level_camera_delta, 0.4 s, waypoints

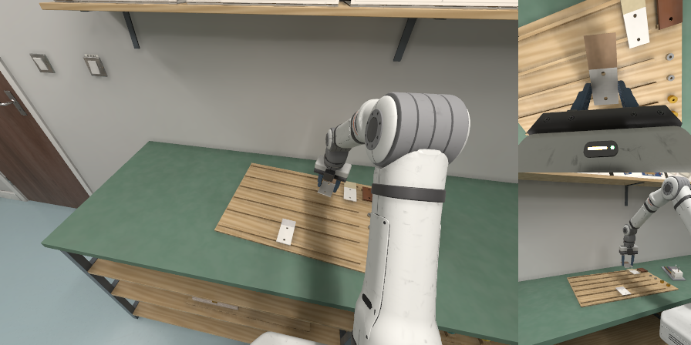R 256 580 602, 6 99 13, 87 1 -49, 49. Base. Camera 698, 0 65 76, 100 0 0

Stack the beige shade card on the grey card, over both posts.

R643502415500511500489 B500500500
